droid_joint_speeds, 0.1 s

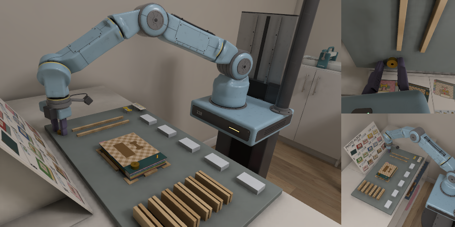R joints 16 63 7 60 -26 67 -45, 715 -150 29, 0 -1 -100, -30 95 -1, 32. Torso joints 504. Base. Camera 902 558 410, -61 -67 -41, -76 65 6

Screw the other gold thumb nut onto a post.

[-0.01, 0.00, 0.00, -0.02, -0.01, 0.03, -0.01, 0.75, 0.000, 0.000, 0.000, 0.00]
